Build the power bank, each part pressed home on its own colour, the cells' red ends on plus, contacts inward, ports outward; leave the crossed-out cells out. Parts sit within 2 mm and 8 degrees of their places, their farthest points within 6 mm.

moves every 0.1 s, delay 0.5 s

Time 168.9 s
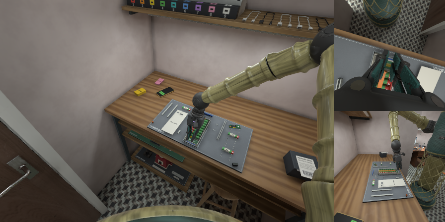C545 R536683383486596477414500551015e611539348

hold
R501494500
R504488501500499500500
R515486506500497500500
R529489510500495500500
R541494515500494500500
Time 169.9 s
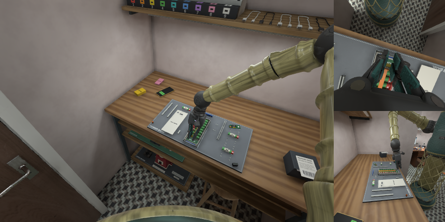C545 R539680385487596477413499549015e614538347

R549499518500492499500e518509490
R549500518500492499500
R549500518500492499500
R550500518500492500500
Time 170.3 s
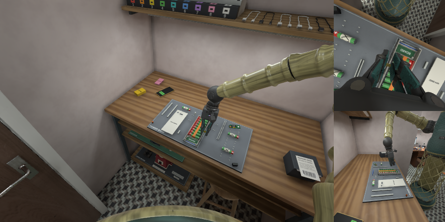C545 R559679392488596476408498538015e626542341

R548500518501491500500
R545501516501492499500e510513496
R540503514500493499500
R526512509500495499500
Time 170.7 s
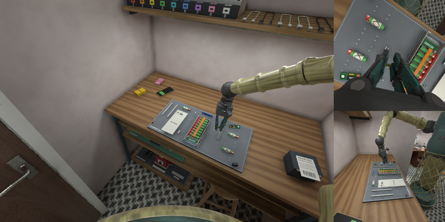C545 R581679401492596475404499527015e635546336

R513519505
R504520502
R500517501
R499511499
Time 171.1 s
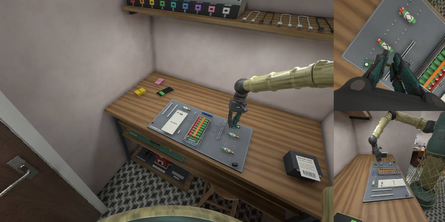C545 R603679409495596474401499515015e640551333

R499505499
hold
R499500500
hold
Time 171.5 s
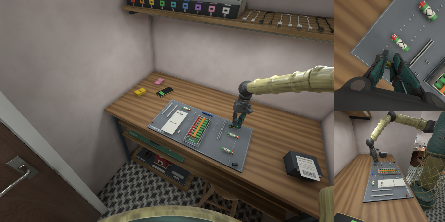C545 R611686411497596474401499510015e640557335

hold
hold
R499501500
R498502500
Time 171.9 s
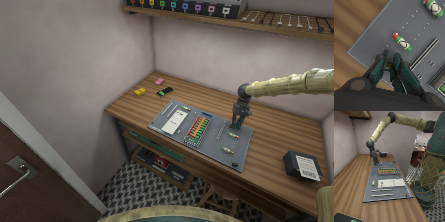C545 R611690412497597474401500510015e639559336

R499503499
R499503499501499500500
R499503498506499499500
R499502497511500498500
R499502496514500497500
R499503496513500498500
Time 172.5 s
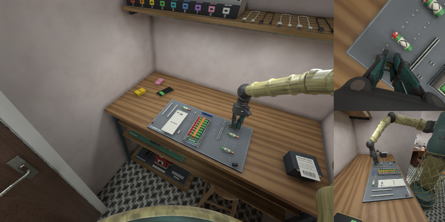C545 R611690412497597474401500510015e639559336

R499503498508500499500
R499505499
R500508500
R500509500
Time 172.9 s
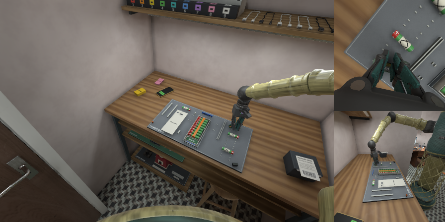C545 R610692411499598483400500510015e641557334

R500509499499500500500
hold
hold
R500505500e501505500
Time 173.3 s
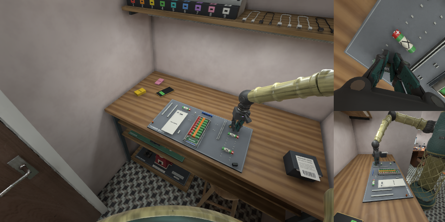C545 R610692410501600496400501510015e643553331

R500500500498501500500e502503499
R499494500
R499489500499501499500
R498489500
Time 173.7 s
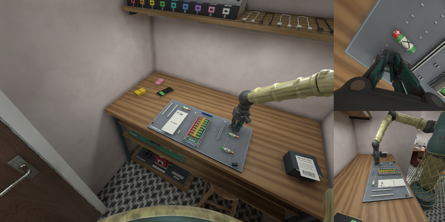C545 R610693411501600497401501510015e643553332

R498493499
hold
hold
hold
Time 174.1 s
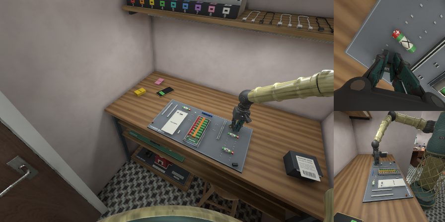C545 R610692410501600495401501511015e644553330

hold
hold
R500499500
hold
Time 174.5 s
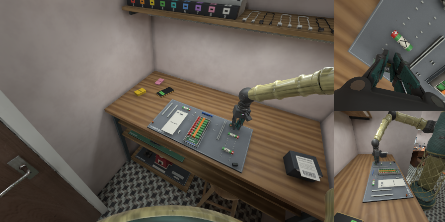C545 R610689410502600495401502511015e644551330

hold
hold
R499498500
R499493500
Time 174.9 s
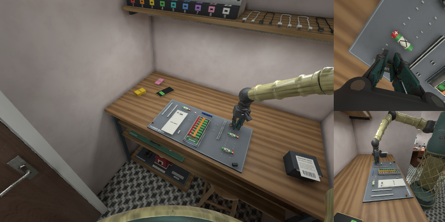C545 R610689410502600495401502511015e644551330

R498487499
R493479497500501500500
R486475495499502500500
R472481491497504501500e495488500
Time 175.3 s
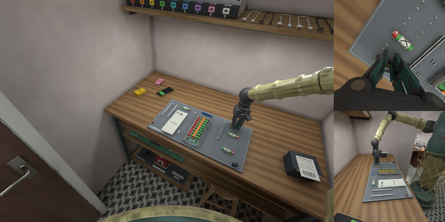C545 R610689410502600495401502511015e644551330

R460491486496506501500e489492507
R454498484496507501500e484492511
R452499484496507502500e482493513
R450499483496508502500e482494513
